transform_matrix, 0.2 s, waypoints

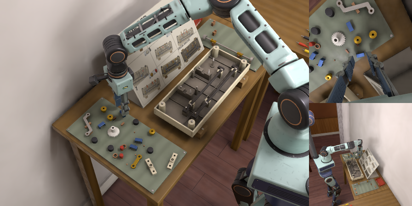R 586 -5 55, 1 0 -100, 82 -58 0, 38. Base. Camera 160 663 1093, 25 -56 -79, -92 -40 -1
matrix: 0.576 0.817 0.008 0.586 0.817 -0.576 0.003 -0.005 0.007 0.005 -1.000 0.055; gripper: 0.038
base: 0.000 0.000 0.000

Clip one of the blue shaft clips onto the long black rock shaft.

matrix: 0.583 0.812 0.008 0.585 0.812 -0.583 0.003 -0.007 0.007 0.005 -1.000 0.048
